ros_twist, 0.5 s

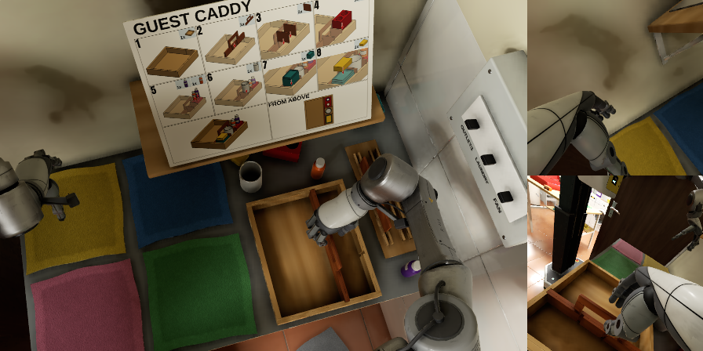R 412 -593 983, -12 0 -99, 1 100 0, 30, tips 15 27 134, 25 74 135, 7 74 135, -11 74 131. L 674 -53 1100, 0 0 -100, -100 0 0, 104, tips 9 10 133, 25 -112 135, 6 -113 135, -11 -113 131. Base. Camera 229 -355 2083, 32 -12 -94, -32 -95 1

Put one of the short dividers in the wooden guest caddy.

right_twist: {linear: {x: 0.008, y: -0.017, z: 0.041}, angular: {x: 0.00, y: 0.02, z: -0.58}}
right_gripper: {position: 0.030}
right_thumb: {thumb_x: 0.000, thumb_y: 0.000, thumb_z: 0.000}
right_index: {index_x: 0.000, index_y: 0.000, index_z: 0.000}
right_middle: {middle_x: 0.000, middle_y: 0.000, middle_z: 0.000}
right_ring: {ring_x: 0.000, ring_y: 0.000, ring_z: 0.000}
left_twist: {linear: {x: 0.000, y: 0.000, z: 0.000}, angular: {x: 0.00, y: 0.00, z: 0.00}}
left_gripper: {position: 0.104}
left_thumb: {thumb_x: 0.000, thumb_y: 0.000, thumb_z: 0.000}
left_index: {index_x: 0.000, index_y: 0.000, index_z: 0.000}
left_middle: {middle_x: 0.000, middle_y: 0.000, middle_z: 0.000}
left_ring: {ring_x: 0.000, ring_y: 0.000, ring_z: 0.000}
cmd_vel: {linear: {x: 0.000, y: 0.000}, angular: {z: 0.000}}
